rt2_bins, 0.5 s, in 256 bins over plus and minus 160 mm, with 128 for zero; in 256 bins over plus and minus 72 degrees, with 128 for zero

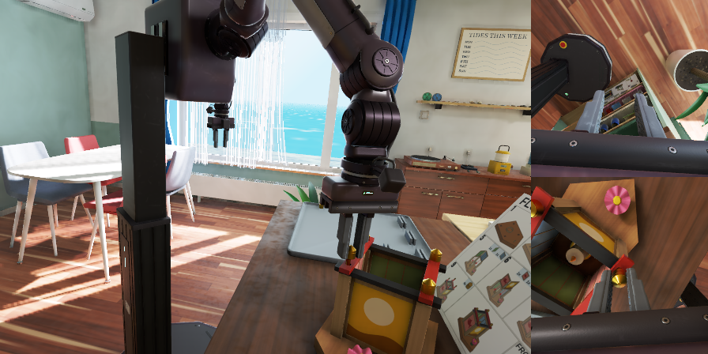R 19 -646 191, 0 0 -100, -88 47 0, 17. L 298 235 217, 0 0 -100, 100 1 0, 36. Base. Camera -391 -898 422, 63 74 -25, 77 -63 7

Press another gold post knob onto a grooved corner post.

0 128 128 119 128 128 128 237 128 128 128 128 128 128 171 128 128 128
